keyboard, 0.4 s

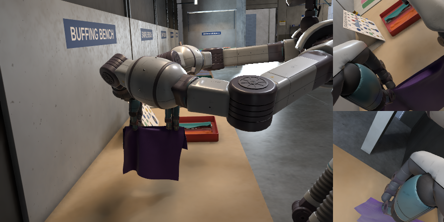R 12 320 1066, 0 100 0, -9 0 -100, 0, tips 22 51 152, 30 69 154, 6 67 153. L -135 317 1075, 0 100 0, -10 0 -100, 0, tips 21 -52 152, 30 -70 154, 6 -67 152. Base. Camera 586, -1 24 97, 100 5 0

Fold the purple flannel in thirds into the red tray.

R> d21 r5 w25 L> d22 r5 w25
